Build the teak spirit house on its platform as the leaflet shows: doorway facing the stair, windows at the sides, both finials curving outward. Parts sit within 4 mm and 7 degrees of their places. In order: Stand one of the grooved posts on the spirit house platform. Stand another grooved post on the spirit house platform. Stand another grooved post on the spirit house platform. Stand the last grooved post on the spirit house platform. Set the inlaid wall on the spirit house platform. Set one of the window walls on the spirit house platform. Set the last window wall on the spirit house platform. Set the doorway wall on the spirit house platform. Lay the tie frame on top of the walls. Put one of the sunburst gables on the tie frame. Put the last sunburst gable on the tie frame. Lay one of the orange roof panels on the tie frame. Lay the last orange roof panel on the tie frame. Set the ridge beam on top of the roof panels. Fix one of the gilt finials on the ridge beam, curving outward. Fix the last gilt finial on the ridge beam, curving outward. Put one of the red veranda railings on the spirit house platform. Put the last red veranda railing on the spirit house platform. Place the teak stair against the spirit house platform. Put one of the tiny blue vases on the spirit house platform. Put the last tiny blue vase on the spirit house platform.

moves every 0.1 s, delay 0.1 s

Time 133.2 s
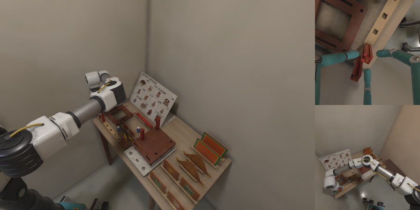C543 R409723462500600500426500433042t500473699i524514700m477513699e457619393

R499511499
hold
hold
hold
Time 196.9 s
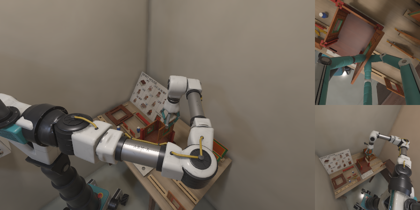C543 R527674396498600503567504426001t500490699i505503699m496503699e534605306

hold
R498498498
hold
hold
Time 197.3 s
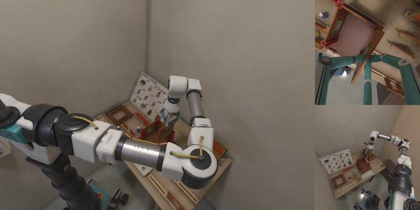C543 R527674396498600503567504426001t500490699i505503699m496503699e534605305

hold
hold
R499505499501500499500
R498509498501500498500
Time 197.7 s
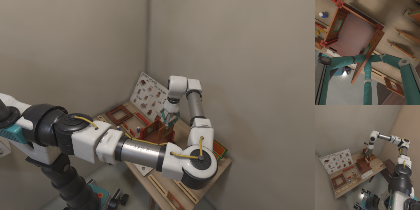C543 R527675396498600503567504426001t500490699i505503699m496503699e534605305

R498509498
R498504498
hold
hold
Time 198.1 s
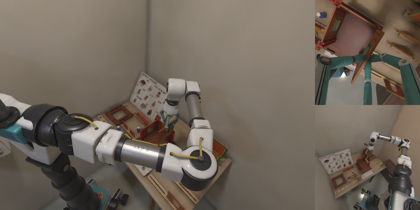C543 R527677396500600504567503426001t500490699i505503699m496503699e533605304

hold
R498501499
R499503500
R499505500
R499505499
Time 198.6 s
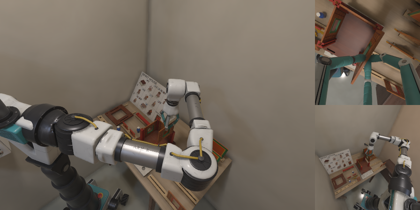C543 R527678396500600504567503426001t500490699i505503699m496503699e533605304

R498503499
hold
hold
hold
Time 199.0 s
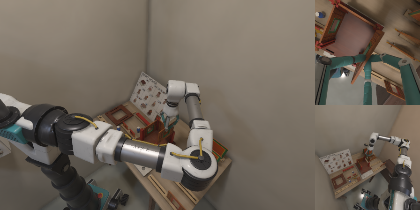C543 R527679396500600504567503426001t500490699i505503699m496503699e533605304

R498508499
R498518499
R499529499
R499536500
R498541499
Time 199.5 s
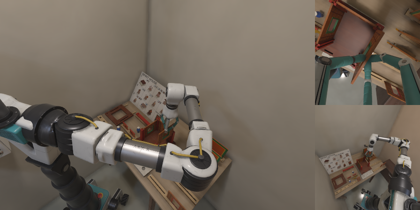C543 R527686396500600504567503426001t500490699i505503699m496503699e534606305

R498543499
R498540499
R499535499501500499500
R499526499
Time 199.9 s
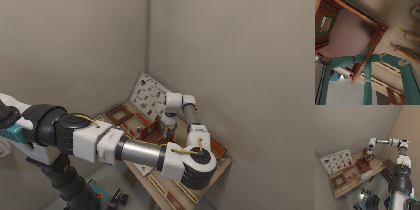C543 R527700396500600503567503426001t500490699i505503699m496503699e534607307

R498517499
R498509499
hold
hold
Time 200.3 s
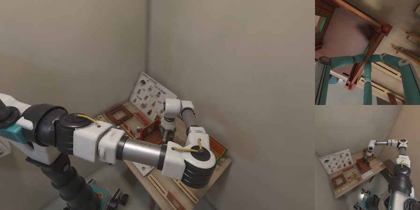C543 R527707396500600504567503426001t500490699i505503699m496503699e534608308

hold
Rt500508497i491495496m509494496
Rt500503499i497498499m503498499
Rt500499500i501500500m499500500
Rt500499500i501500500m499501500
Rt500498500i502501500m498501500
Rt500498500i502501500m498501500
Rt500494500i507504500m493503500
Rt500494500i507504500m491504500
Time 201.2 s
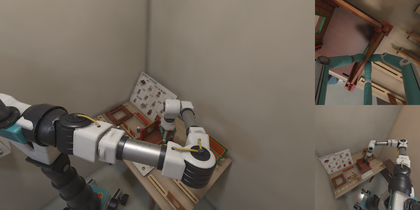C543 R527707396500600504567503426008t500486699i508505699m494505699e534608308

Rt500497500
hold
R499497499
R499491499
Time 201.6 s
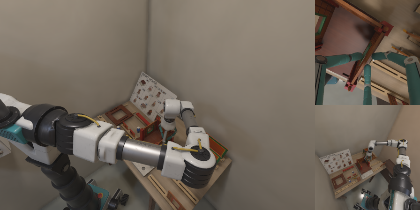C543 R527707396500600504567503426022t500482699i514509699m485509699e534608308

R499485499
R498481499
R498481499
R498486499
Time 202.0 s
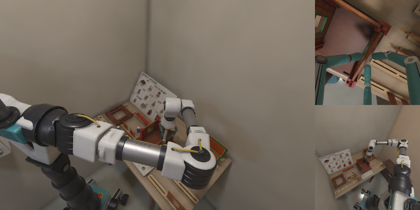C543 R527703396500600504567503426022t500482699i514509699m485509699e534607307

hold
hold
hold
hold
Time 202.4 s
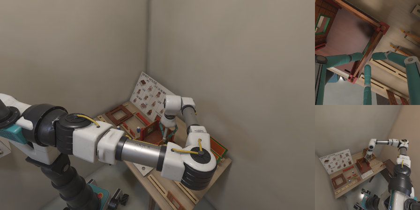C543 R527700395500600504567503426022t500482699i514509699m485509699e534607306

R501494490500505500500t500496500i504502500m496502500
R503490479499512501500e495493477
R507492462499521501500e490488463
R509499449499528501500e485486454
R511506440499533501500
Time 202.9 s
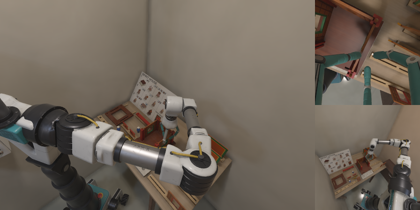C543 R529698388500600503555503417030t500478699i518511699m482511699e531604297

R511511438499535501500
R512514438499536501500
R512516438499536501500
R512516438499535501500e474483459
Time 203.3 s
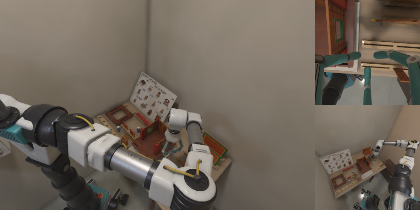C543 R532702367500600503518502402030t500478699i518511699m481511699e523597281

R511516438499535500500e473485461
R511517438499535500500e473487464
R512517438499535500500e474488469
R512517439499535500500e475489472
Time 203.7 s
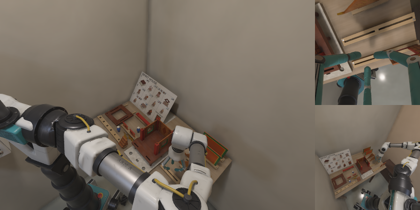C543 R536708346501600502477502403030t500478699i518511699m481511699e513592269

R512518439499535500500e477491476
R512519440499534500500e479494479
R511519444499532500500e481498481
R509519457499525500500
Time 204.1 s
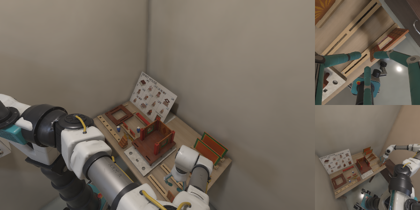C543 R540715326500600500441501419030t500478699i518511699m481511699e505589261

R505518471499517500500
R503513486
hold
hold
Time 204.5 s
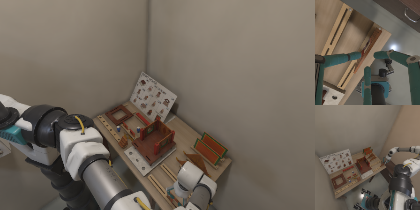C543 R541721316500600500427500432030t500478699i518511699m481511699e503589259

hold
R498499501
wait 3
R499499502
R499499503500501500500
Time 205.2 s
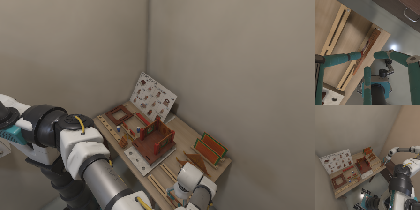C543 R541721316500600499427500432030t500478699i518511699m481511699e504589259

hold
hold
hold
R499507501
R499515501
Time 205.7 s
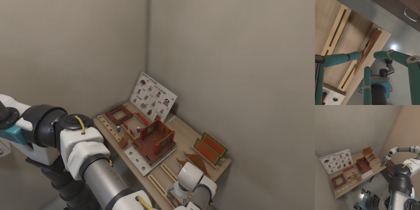C543 R541721316500600500426500433030t500478699i518511699m481511699e504590260

R499521501
R499521501
R499514501
hold
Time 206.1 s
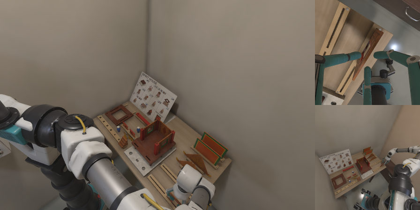C543 R541728316500600499426500433030t500478699i518511699m481511699e508592263

hold
hold
hold
Rt500504500i497498500m504498500
hold
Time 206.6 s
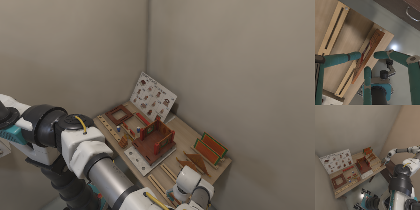C543 R541729316500600500426500433029t500479699i518510699m482510699e508592263

Rt500504500i497498500
Rt500504500i497498500m504498500
Rt500504500i497498500m504498500
Rt500504500i497498500
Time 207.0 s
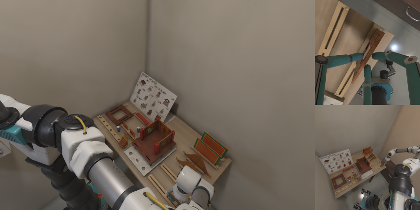C543 R541729316500600500426500433018t500485699i514508699m487508699e508592263

Rt500504500i497498500m504498500
Rt500504500i497498500m503498500
Rt500504500i497498500m503498500
Rt500504500i497498500m504498500
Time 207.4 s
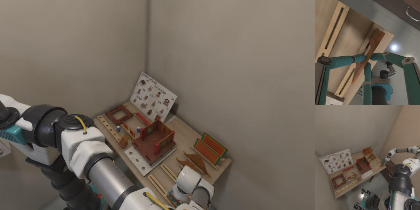C543 R541729316500600500426500433009t500490699i510506699m491506699e508592263

Rt500499500i496498500m504497500
Ri501500500m504497500
Rm504496500
Rt500501500i499499500m501499500
Rt500506498i493496498m505496497
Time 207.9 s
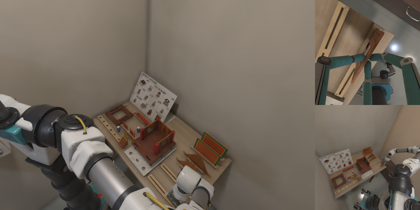C543 R541729316500600500426500433007t500488700i510505699m495504700e508592263

Rt500510497i487493496m510494495
Rt500512495i487492494m513492493
Rt500511496i489493495m512492494
R499495501i488493494e499504498
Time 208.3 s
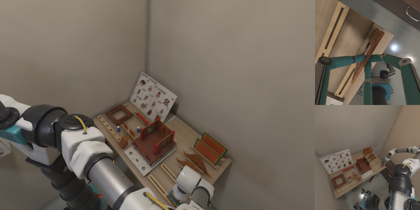C543 R541729316500600500426500433001t500490699i505504698m496504699e508592263

R499487501i488493495e494500493
R498478501
R496473502
R488468507
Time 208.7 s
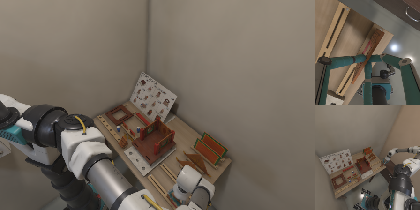C543 R541724316500600500426500433001t500490699i505504698m496504699e505591260

R477464517
R465462525e491486495
R455462532e494488497
R450465535500500500500e497491499
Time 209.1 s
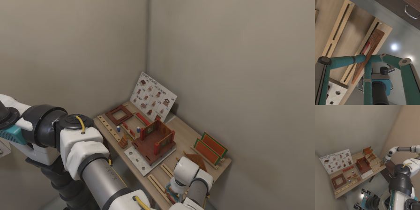C543 R534713322501600500426500433001t500490699i505504698m496504699e501585259

R448467537e503494504
R449469539500500500500e508498508
R451469542
R455469546501500500500
